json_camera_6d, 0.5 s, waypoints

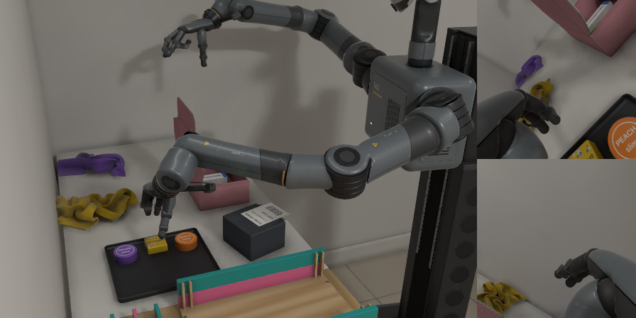R -159 -305 1543, -23 97 10, -88 -17 -44, 96, tips 17 -13 122, 29 106 123, 6 107 125, -13 40 67. L -199 152 1257, -24 90 38, 36 44 -82, 83, tips 17 3 123, 28 -97 124, 6 -96 124, -13 -40 67. Base. Camera 736, 0 -91 -41
{"right": {"position": [-0.159, -0.305, 1.543], "rotation": [0.410, 0.186, -0.893, -0.882, -0.168, -0.440], "gripper": 0.096, "thumb": [0.017, -0.013, 0.122], "index": [0.029, 0.106, 0.123], "middle": [0.006, 0.107, 0.125], "ring": [-0.013, 0.040, 0.067]}, "left": {"position": [-0.199, 0.152, 1.257], "rotation": [0.904, 0.060, 0.423, 0.356, 0.442, -0.824], "gripper": 0.083, "thumb": [0.017, 0.003, 0.123], "index": [0.028, -0.097, 0.124], "middle": [0.006, -0.096, 0.124], "ring": [-0.013, -0.040, 0.067]}, "base": [0.000, 0.000, 0.000]}

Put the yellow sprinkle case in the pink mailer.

{"right": {"position": [-0.158, -0.305, 1.543], "rotation": [0.410, 0.186, -0.893, -0.882, -0.168, -0.440], "gripper": 0.096, "thumb": [0.017, -0.013, 0.122], "index": [0.029, 0.106, 0.124], "middle": [0.006, 0.107, 0.125], "ring": [-0.013, 0.040, 0.067]}, "left": {"position": [-0.201, 0.171, 1.262], "rotation": [0.904, 0.062, 0.423, 0.356, 0.440, -0.825], "gripper": 0.072, "thumb": [0.017, -0.003, 0.123], "index": [0.027, -0.091, 0.124], "middle": [0.006, -0.091, 0.124], "ring": [-0.013, -0.040, 0.067]}, "base": [0.000, 0.000, 0.000]}
